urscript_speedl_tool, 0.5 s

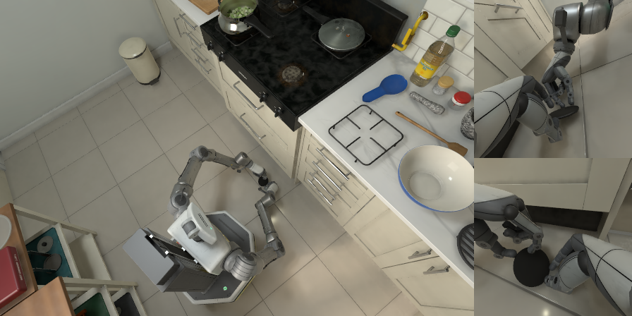R -25 1959 718, -40 82 41, 76 5 65, 5, tips 16 35 134, 17 66 136, 6 47 80, -11 43 71. L -63 1918 766, 21 97 -11, -86 24 45, 12, tips 16 -31 122, 18 -71 124, 7 -47 80, -11 -44 72. Base. Camera 1975, -12 89 44, 99 13 0

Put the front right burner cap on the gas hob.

speedl(in_tool([0.000, 0.000, 0.000, 0.00, 0.00, 0.00]), a=5) # right
rq_move(236) # right
set_thumb([0.000, 0.000, 0.002]) # right
set_index([0.000, 0.000, 0.000]) # right
set_middle([0.000, 0.000, 0.000]) # right
set_ring([0.000, 0.000, 0.000]) # right
speedl(in_tool([0.002, -0.005, -0.004, 0.00, 0.00, 0.00]), a=5) # left
rq_move(235) # left
set_thumb([0.000, 0.001, 0.002]) # left
set_index([0.000, 0.000, 0.000]) # left
set_middle([0.000, 0.000, 0.000]) # left
set_ring([0.000, 0.000, 0.000]) # left
set_base([0.000, 0.000, 0.000])
